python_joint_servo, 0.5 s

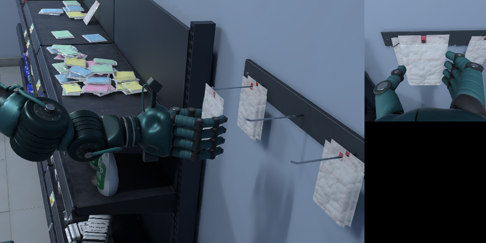R joints 43 -4 121 -46 -19 70, 547 -176 222, 100 0 -1, 0 -100 0, 85, tips 0 -53 144, 35 49 146, 12 49 146, -12 49 146, -35 49 146. Camera 174 -950 643, 34 83 -44, 94 -35 7
arm.servo_j([0.745, -0.063, 2.114, -0.801, -0.337, 1.228])
arm.gripper.move(0.085)
arm.move_thumb(0.000, -0.053, 0.144)
arm.move_index(0.035, 0.049, 0.146)
arm.move_middle(0.012, 0.049, 0.146)
arm.move_ring(-0.012, 0.049, 0.146)
arm.move_little(-0.035, 0.049, 0.146)

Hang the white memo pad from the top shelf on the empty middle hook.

arm.servo_j([0.803, -0.001, 2.080, -0.869, -0.342, 1.186])
arm.gripper.move(0.070)
arm.move_thumb(0.000, -0.040, 0.144)
arm.move_index(0.035, 0.043, 0.146)
arm.move_middle(0.012, 0.045, 0.147)
arm.move_ring(-0.012, 0.044, 0.146)
arm.move_little(-0.035, 0.044, 0.146)
